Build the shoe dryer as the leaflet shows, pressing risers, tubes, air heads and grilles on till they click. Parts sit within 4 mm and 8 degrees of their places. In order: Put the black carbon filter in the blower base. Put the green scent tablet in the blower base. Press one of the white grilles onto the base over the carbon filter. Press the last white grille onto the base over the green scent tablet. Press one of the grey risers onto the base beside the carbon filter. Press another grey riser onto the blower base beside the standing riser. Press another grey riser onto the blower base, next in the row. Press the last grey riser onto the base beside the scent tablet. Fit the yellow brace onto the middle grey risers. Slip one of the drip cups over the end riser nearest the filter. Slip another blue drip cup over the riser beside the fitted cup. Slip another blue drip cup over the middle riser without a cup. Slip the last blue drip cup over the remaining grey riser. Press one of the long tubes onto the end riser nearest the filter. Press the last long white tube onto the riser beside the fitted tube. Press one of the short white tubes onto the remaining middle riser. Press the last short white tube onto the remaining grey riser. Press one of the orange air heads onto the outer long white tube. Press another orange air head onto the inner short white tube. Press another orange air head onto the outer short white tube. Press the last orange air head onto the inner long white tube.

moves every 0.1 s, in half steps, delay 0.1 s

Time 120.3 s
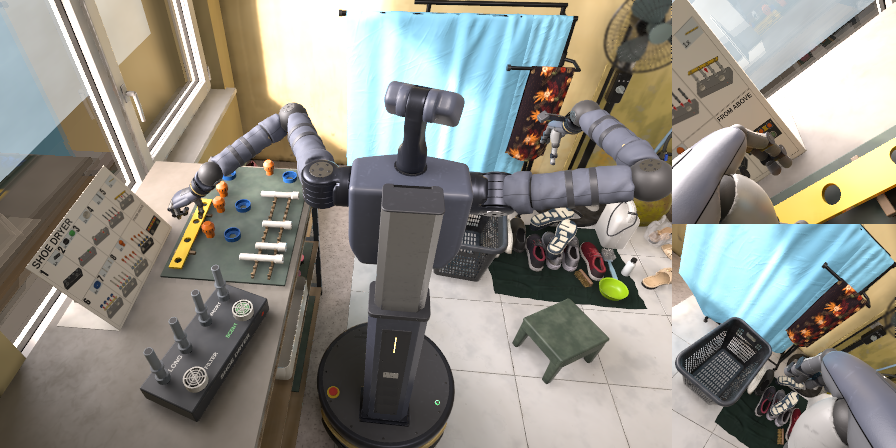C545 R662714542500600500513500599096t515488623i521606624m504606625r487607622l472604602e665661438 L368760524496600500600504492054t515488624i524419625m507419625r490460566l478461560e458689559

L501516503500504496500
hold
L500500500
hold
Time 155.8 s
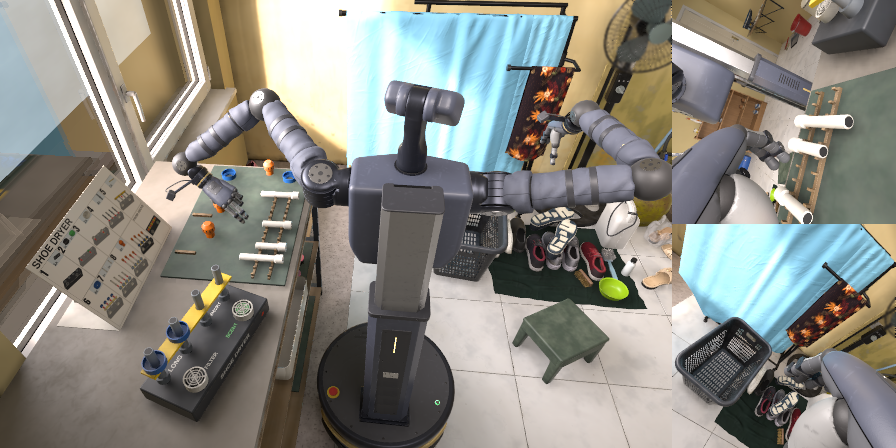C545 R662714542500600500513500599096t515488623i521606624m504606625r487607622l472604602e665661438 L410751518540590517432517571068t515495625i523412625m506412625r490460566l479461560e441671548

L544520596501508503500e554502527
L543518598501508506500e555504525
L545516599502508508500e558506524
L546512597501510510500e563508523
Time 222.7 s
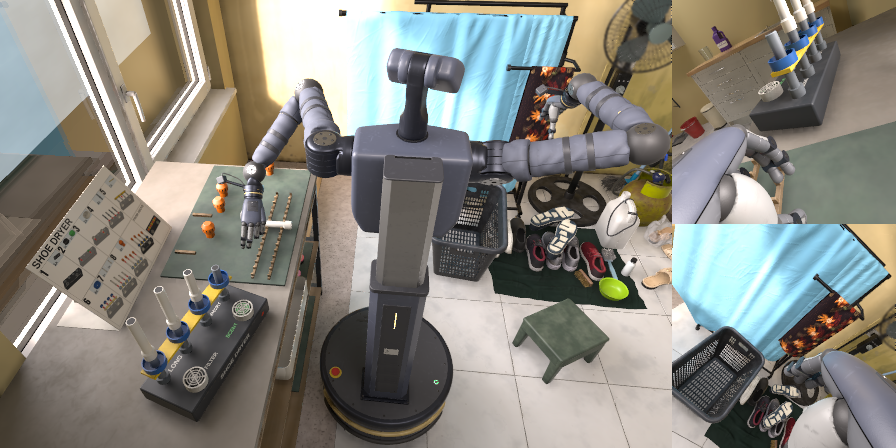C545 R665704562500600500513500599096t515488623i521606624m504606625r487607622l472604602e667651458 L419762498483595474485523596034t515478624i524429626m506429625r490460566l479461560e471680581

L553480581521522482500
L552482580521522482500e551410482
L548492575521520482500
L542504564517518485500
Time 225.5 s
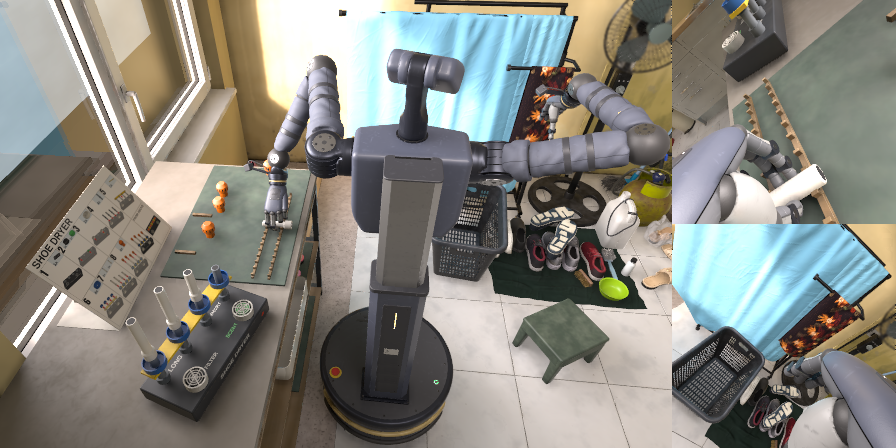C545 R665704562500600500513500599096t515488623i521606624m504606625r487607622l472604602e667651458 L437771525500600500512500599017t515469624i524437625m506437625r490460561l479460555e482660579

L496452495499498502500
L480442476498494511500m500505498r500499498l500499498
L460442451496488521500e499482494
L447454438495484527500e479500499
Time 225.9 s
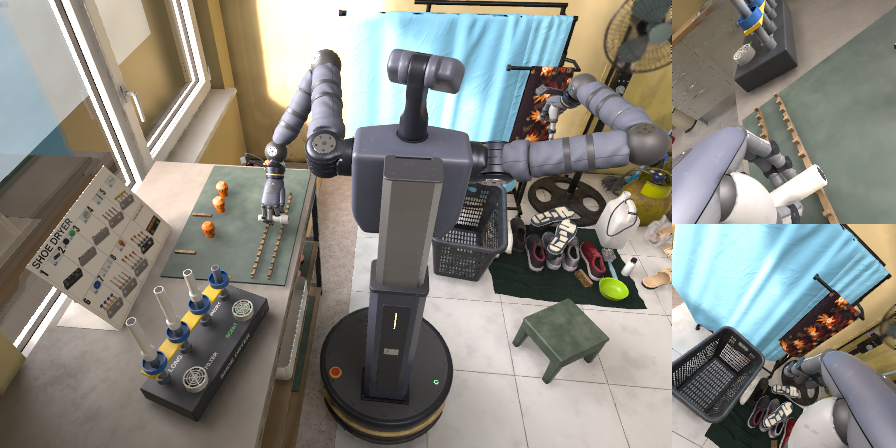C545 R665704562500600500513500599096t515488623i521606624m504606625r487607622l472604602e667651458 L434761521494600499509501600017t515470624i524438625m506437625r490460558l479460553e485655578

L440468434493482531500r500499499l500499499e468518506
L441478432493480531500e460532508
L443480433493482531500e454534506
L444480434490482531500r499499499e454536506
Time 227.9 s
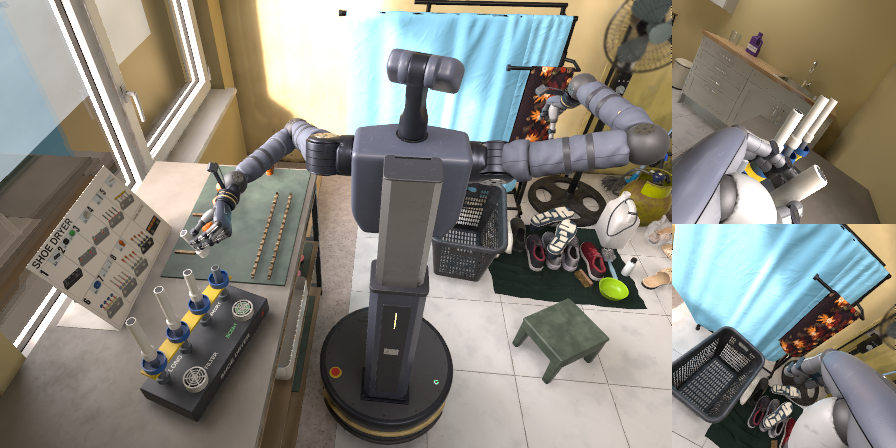C545 R665704562500600500513500599096t515488623i521606624m504606625r487607622l472604602e667651458 L394720458425529440441513580017t515470624i524438625m506437625r490458556l478459551e460711573

L555454450490490531500
L562466454491492530500
L559482459493494526500e487510490
L541504472496496518500e499522487
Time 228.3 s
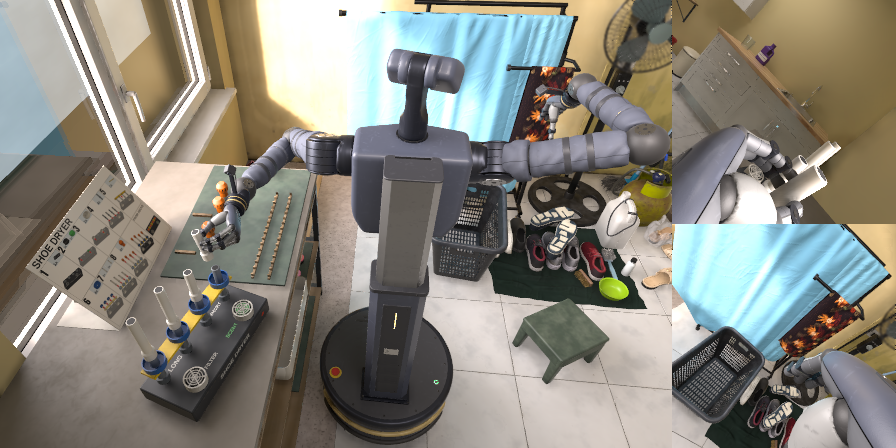C545 R665704562500600500513500599096t515488623i521606624m504606625r487607622l472604602e667651458 L405711447425507434434504575017t515470624i524438625m506437625r490458556l478459551e458718569

L522522483498498511500e515538483
L510518492499498506500e517532487
L504506498499498502500e506512494
hold
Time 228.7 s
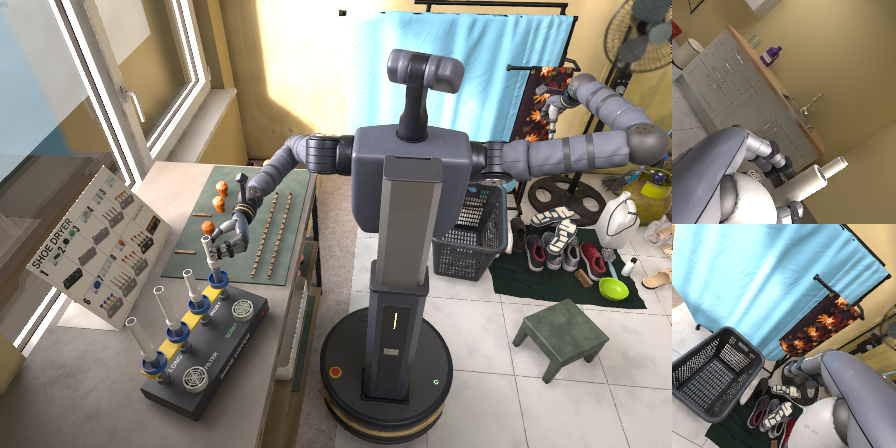C545 R665704562500600500513500599096t515488623i521606624m504606625r487607622l472604602e667651458 L410713444426499433433500574017t515470624i524438625m506437625r490458556l478459551e459723567

hold
hold
L498504499
L497508498
L498510499
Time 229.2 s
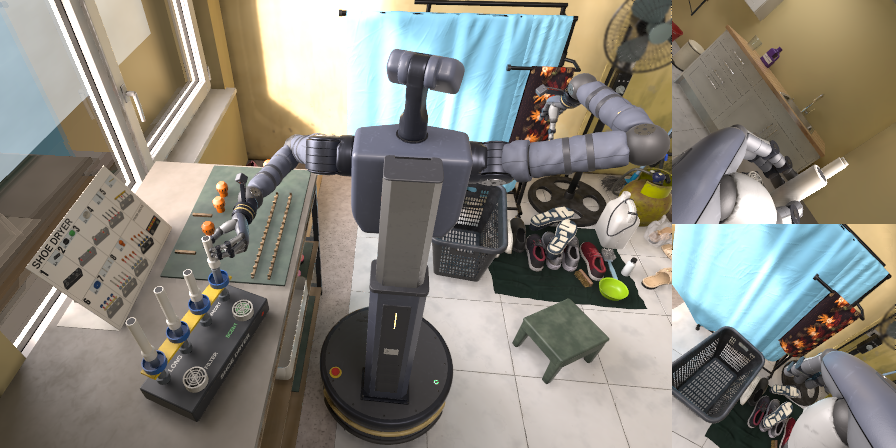C545 R665704562500600500513500599096t515488623i521606624m504606625r487607622l472604602e667651458 L410714444426500432432500574017t515470624i524438625m506437625r490458556l478459551e459724567

L500512500
L500512500
L500510500
L500510500
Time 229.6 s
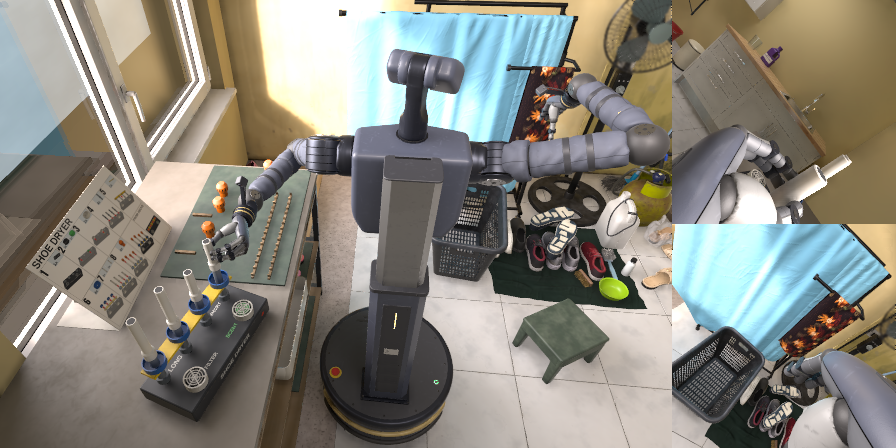C545 R665704562500600500513500599096t515488623i521606624m504606625r487607622l472604602e667651458 L410716443426500433433500574017t515470624i524438625m506437625r490458556l478459551e461727565

L500512500
L501512498
L501508498501500503500
L500502500t502488497i498509497r500499499
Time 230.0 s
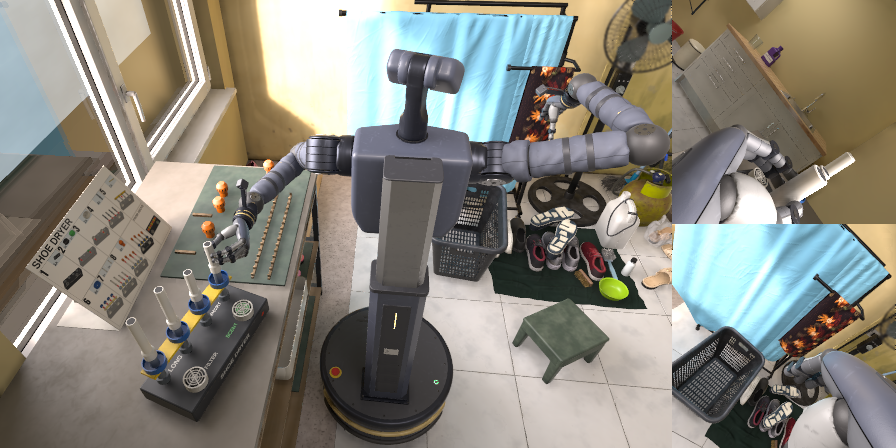C545 R665704562500600500513500599096t515488623i521606624m504606625r487607622l472604602e667651458 L410719443426500433433500574017t515470624i524438625m506437625r490458556l478459551e464730564

L500500500500500500500
hold
L500500500t502484495i499510497m500506498
L499504502t504470488i498517494m499512495r500500501l500500501
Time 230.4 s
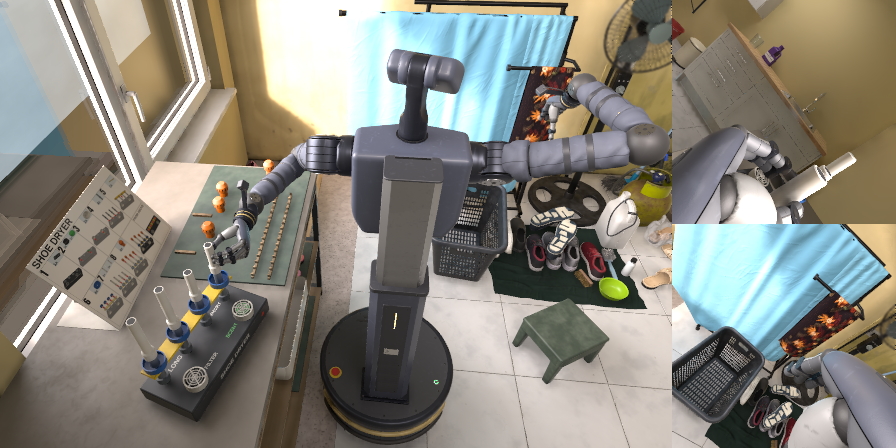C545 R665704562500600500513500599096t515488623i521606624m504606625r487607622l472604602e667651458 L410719443426499432433499574017t515470624i523438625m506437625r490457556l478459551e464730564

L499508502t506456476i496524489m499520490
L500510500i496524489e515516491
L500512500t506455475i493525488m498521489r500500499l501500499e518518490
L501512498t506454474m496520490e516518489
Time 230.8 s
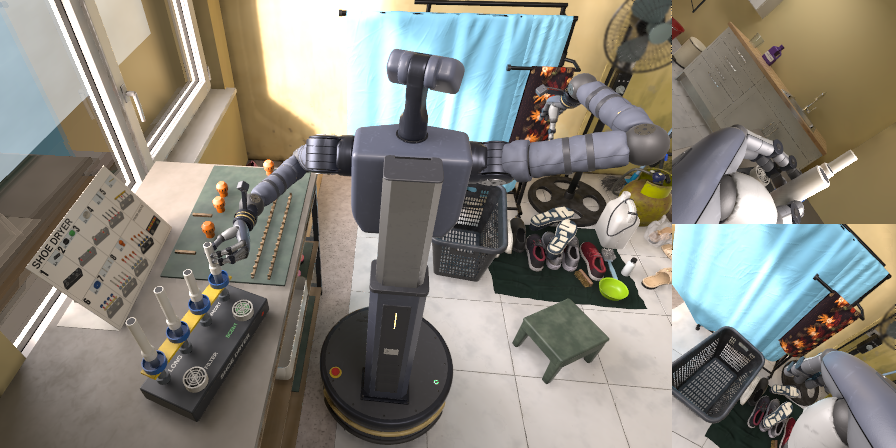C545 R665704562500600500513500599096t515488623i521606624m504606625r487607622l472604602e667651458 L410720444426499433433499574015t516470624i528440625m509439624r490457557l478459552e466732563

L501512498e515516491
L500514500e515514491
L497516501e515516491
L497520501
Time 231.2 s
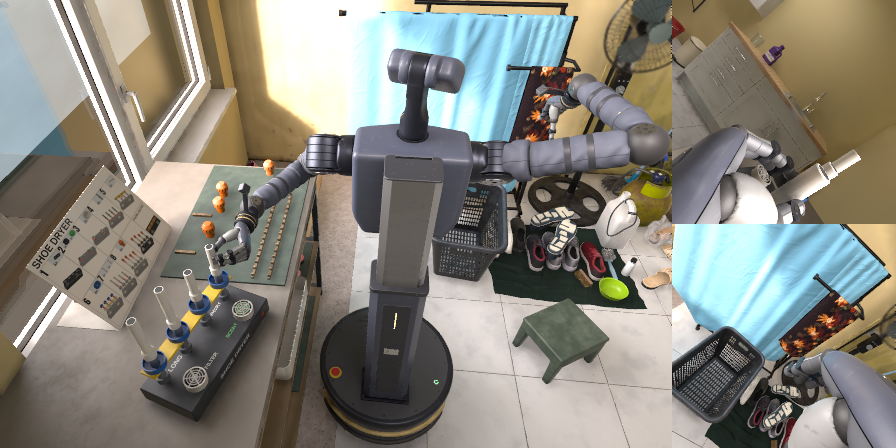C545 R665704562500600500513500599096t515488623i521606624m504606625r487607622l472604602e667651458 L410722443426498433433499574015t518469624i526439625m510439624r490458556l478459551e469736561

L496524500
L496528500i494524489m494521489r500499500
L494532501
L494534501
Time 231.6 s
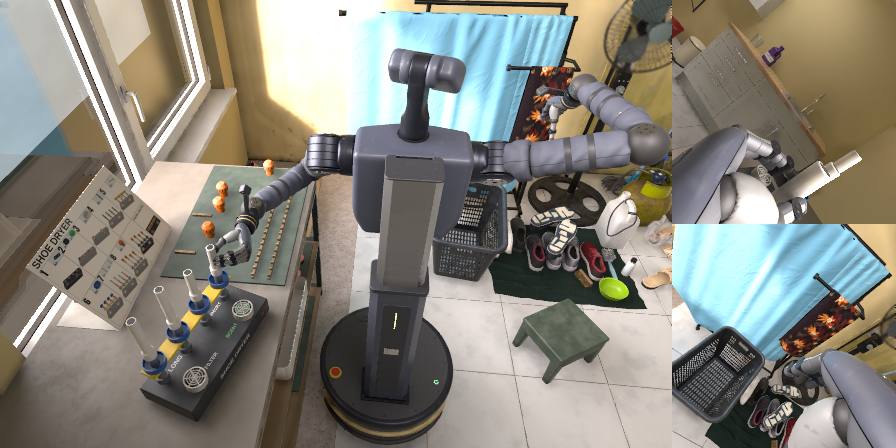C545 R665705562500600500513500599096t515488623i521606624m504606625r487607622l472604602e667651458 L410723443426497433433499574015t521468624i524439625m511439625r490457556l478459551e471738559

L497536501
L497538501
R494496499 L496500500504500498500
hold
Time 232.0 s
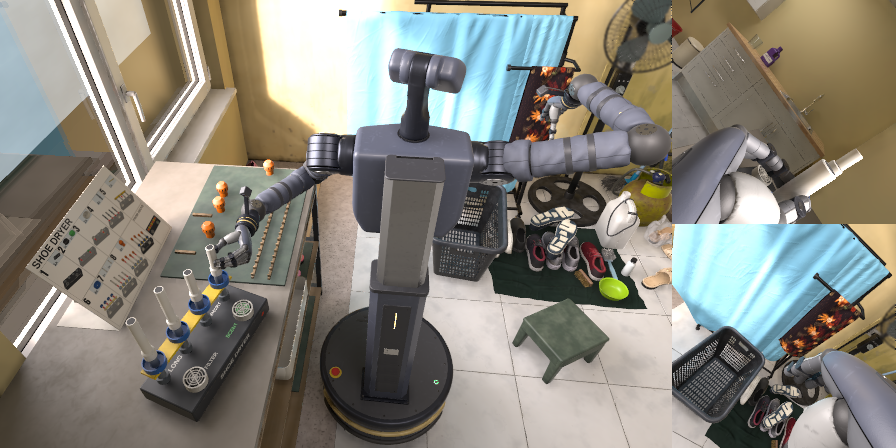C545 R665705562500600500513500599096t515488623i521606624m504606625r487607622l472604602e667651458 L410724443426496433433500574015t525469624i520439625m509439625r490457556l479459551e473741557

hold
hold
hold
hold
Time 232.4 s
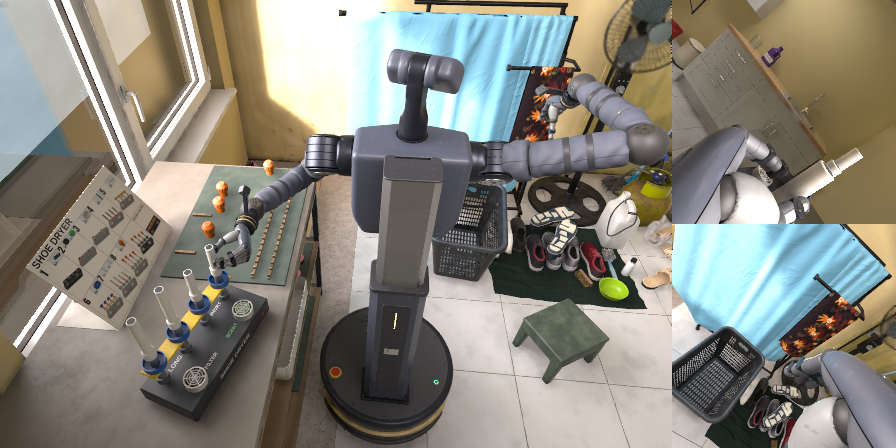C545 R665704562500600500513500599096t515488623i521606624m504606625r487607622l472604602e667651458 L410723443426498433433500574015t523469624i519439625m509439624r490457556l479459551e472739559

L497502501503500499500t499475490i502513495m498511495
Lt501500500i501500500m500501500
L497500501t500501500i499499500m500499500
Lt499502500i499498500m500498500
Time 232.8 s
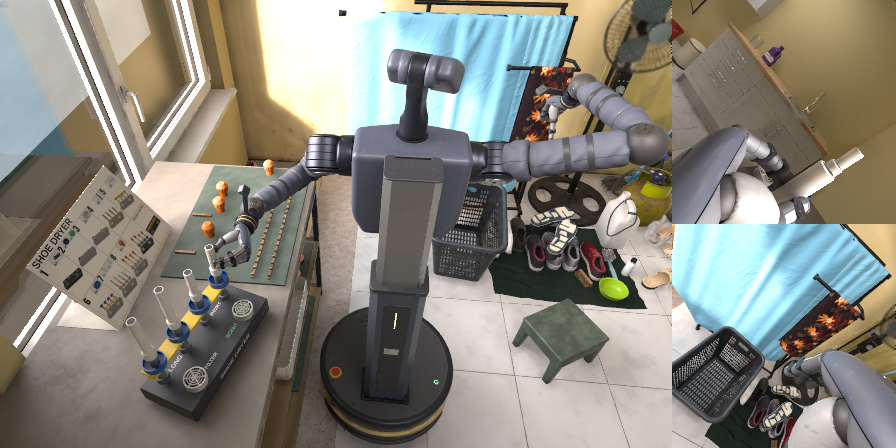C545 R665704562500600500513500599096t515488623i521606624m504606625r487607622l472604602e667651458 L410723443426499432432500574016t524470624i520439625m508438625r490457556l479459551e471738559

Lt499503500i499496500m501497500
L501498503t497507500i499493500m500494500r500501502l500501501
L517494515t495506500i501494500m499494500r500500504l501503503
L531492533503500499500t494503500i502496500r500501504l500502505e546480524
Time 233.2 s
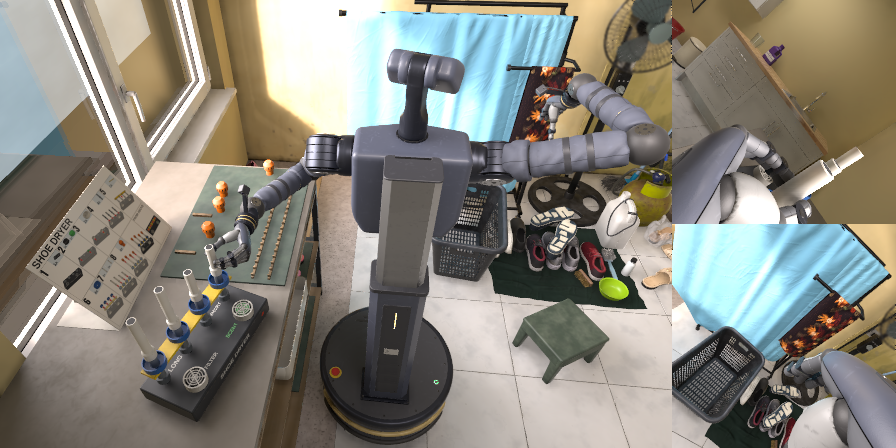C545 R665704562500600500513500599096t515488623i521606624m504606625r487607622l472604602e667651458 L410723444426499433433500574025t523474624i520435625m508434625r490457556l478459551e471738560

L526492556509498494500t495509500i503490500m499490500r500502506e548458540
L510496570514494485500t497511500i502487500m499488500r500502505e539440548
L484504570520494479500i502489500r500501504l500500502e509432546
L464512562525494475500t499505500e482432540
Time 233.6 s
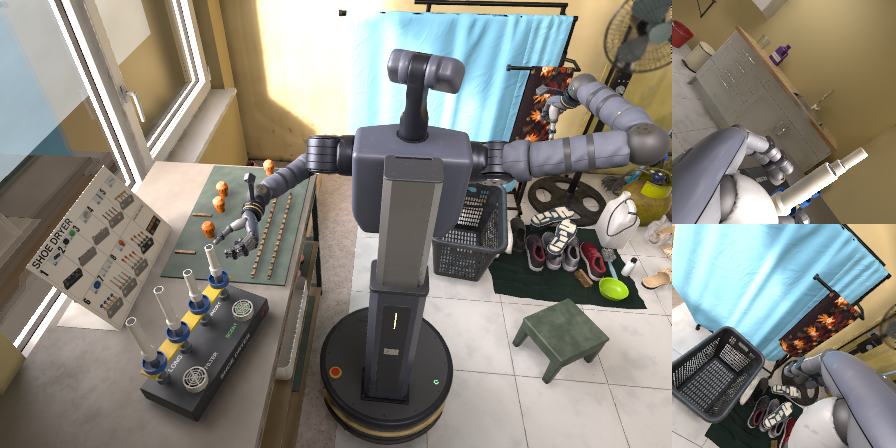C545 R665704562500600500513500599096t515488623i521606624m504606625r487607622l472604602e667651458 L415722455428507431431499572045t516483624i522424625m507423625r490459563l478461556e480729568

L453516556525492475500r500500502l501500502e466434535
L451516552523492474500
L449516551523494474500l501500502
L449518551525494475500
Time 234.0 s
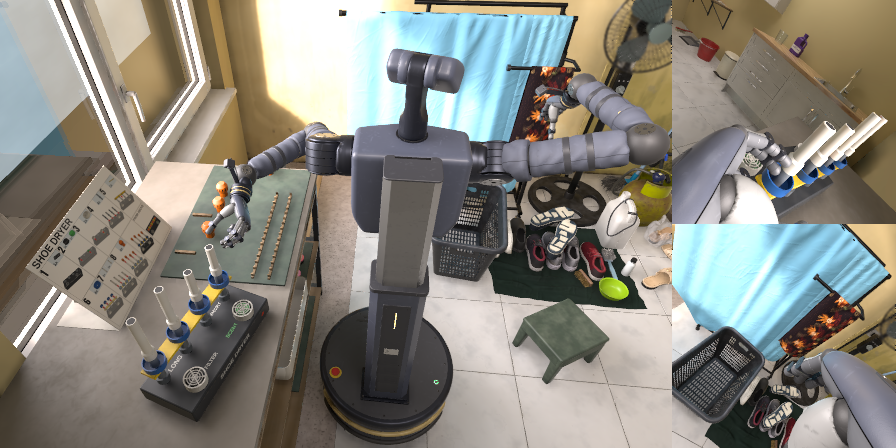C545 R665704562500600500513500599096t515488623i521606624m504606625r487607622l472604602e667651458 L406726467436533431427499568055t515488624i523418625m506418625r490460566l479461558e474715575

L449518551525494475500l500500501e447438509
L449518551525494475500
L451520552527494476500
L453522553527494476500
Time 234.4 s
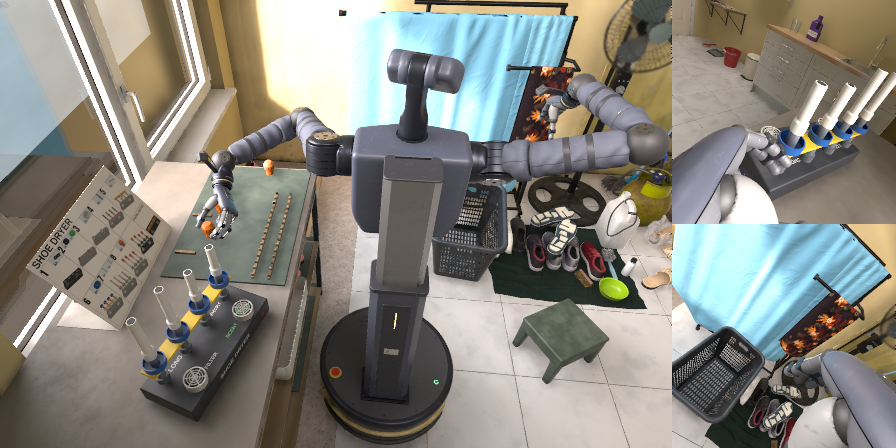C545 R665704562500600500513500599096t515488623i521606624m504606625r487607622l472604602e667651458 L396731479447557436423501564055t515489624i523418625m506418625r490460566l479461559e463702577

L456526560527494476500e455452493
L462528564527496479500e454446490
L472528563529498480500e461448490
L481526557529500480500
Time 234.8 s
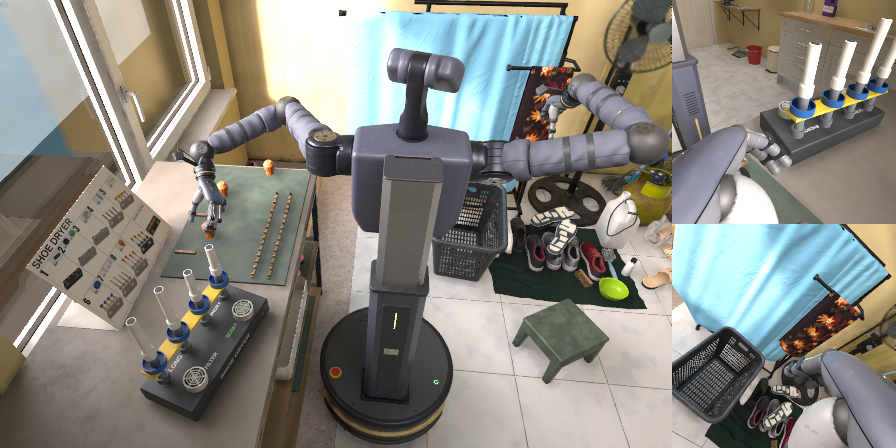C545 R665704562500600500513500599096t515488623i521606624m504606625r487607622l472604602e667651458 L387737492462576448421502561055t515489624i523418625m506418625r490460566l479461559e453691576

L487522551532500480500
L490520546532500480500
L491518541530500479500
L491518537530500479500e463460477
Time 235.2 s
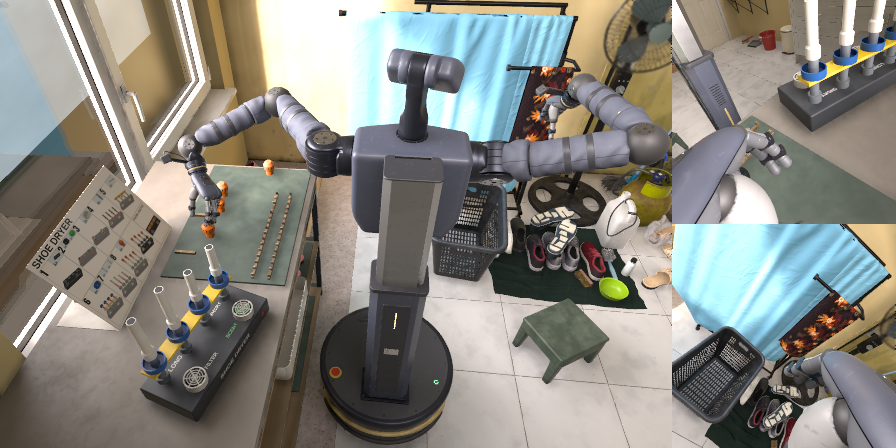C545 R665704562500600500513500599096t515488623i521606624m504606625r487607622l472604602e667651458 L384743504475591467421500561055t515489624i523418625m506418625r490460566l479461559e446682573

L492520535530500479500e460462473
L492522535527500479500e457476471
L494530532526500481500e463484472
L495538527522500483500e463494472
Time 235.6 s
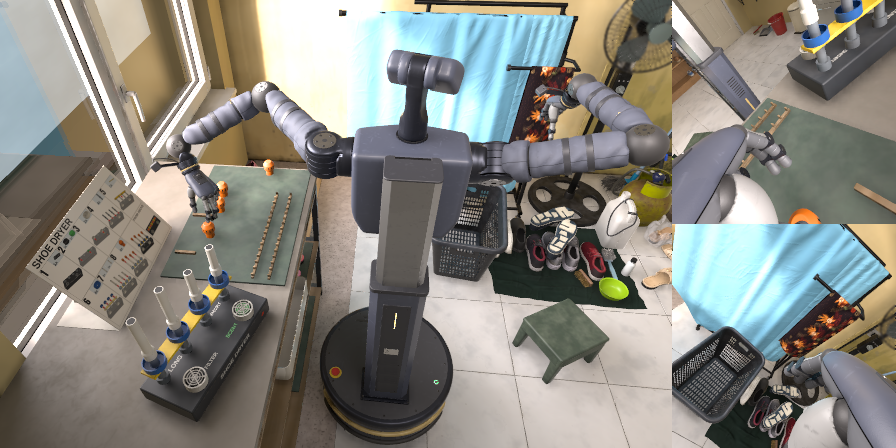C545 R665704562500600500513500599096t515488623i521606624m504606625r487607622l472604602e667651458 L383747513491599487421500561055t515489624i523418625m506418625r490460566l479461559e437675567

L496540518516500489500
L496536510509500494500
L500524504504500498500
hold
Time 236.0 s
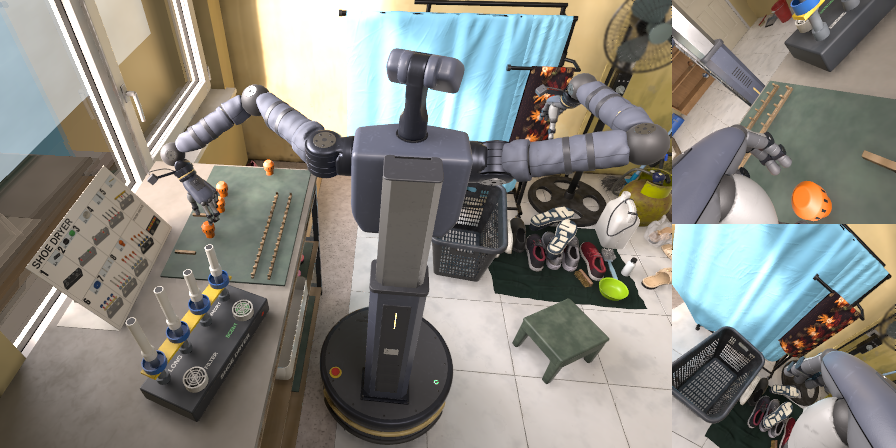C545 R665704562500600500513500599096t515488623i521606624m504606625r487607622l472604602e667651458 L383756518500600499420500561055t515489624i523418625m506418625r490460566l479461559e431676563

hold
hold
L499510497
L499524494
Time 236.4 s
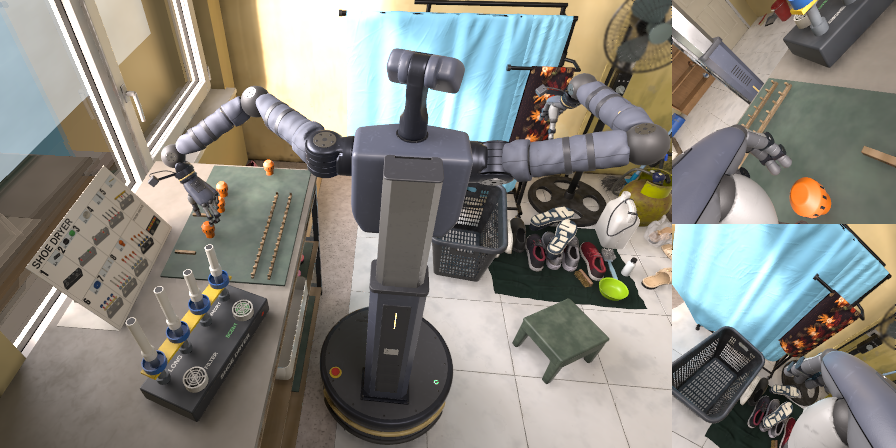C545 R665704562500600500513500599096t515488623i521606624m504606625r487607622l472604602e667651458 L383757518500600500420500561055t515489624i523418625m506418625r490460566l479461559e431676563

L499534494
L499536497t500496500i500504500m500504500
L500532500t500488500i500512500m500512500e491508492
L500524500t500488500e493504493
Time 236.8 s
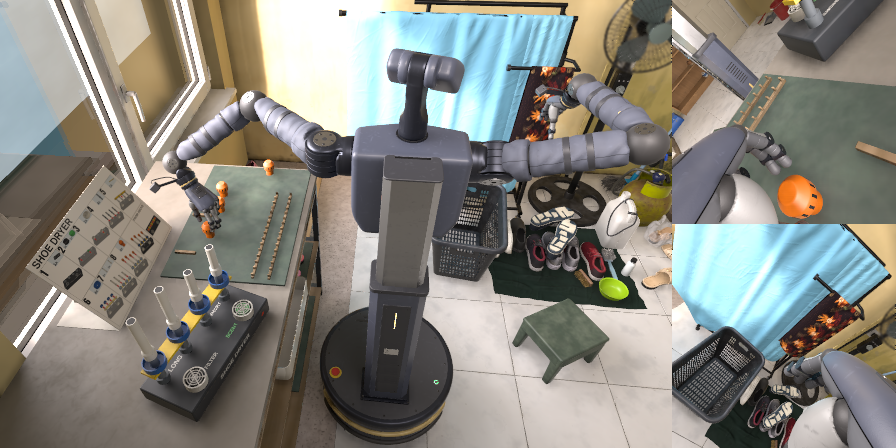C545 R665704562500600500513500599096t515488623i521606624m504606625r487607622l472604602e667651458 L383764518500600500420500561051t515487624i523420625m506420625r490460566l479461559e429680561

L500512500t500497500i500501500m500501500e495508497
L500504500t500491498i500503499m500502499r500500498l500500499
Lt501483496i499507498m500506498r500500497l500500497
Lt501480495i499510498m500510497l501500497
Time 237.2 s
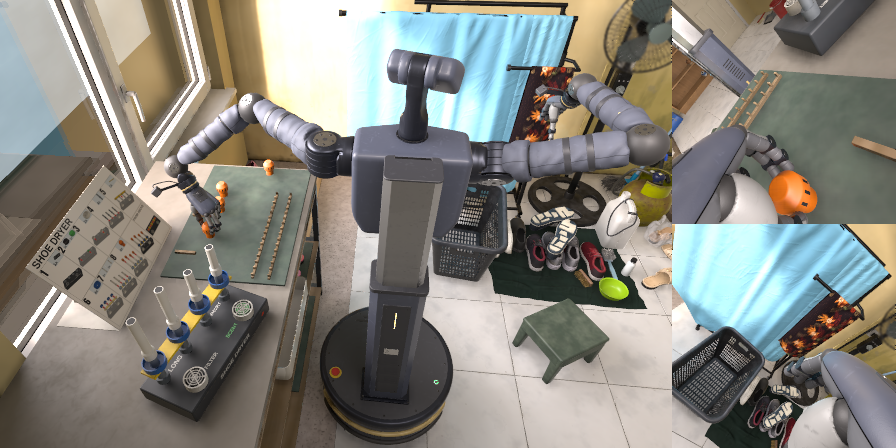C545 R665704562500600500513500599096t515488623i521606624m504606625r487607622l472604602e667651458 L383766518500600500420500561038t515479624i523426625m506426625r490460566l479461559e428681561

Lr500500497
Lt501481495i499511498m500511497r500500497l501499498
Ll500500498
Lr500500497l500500498
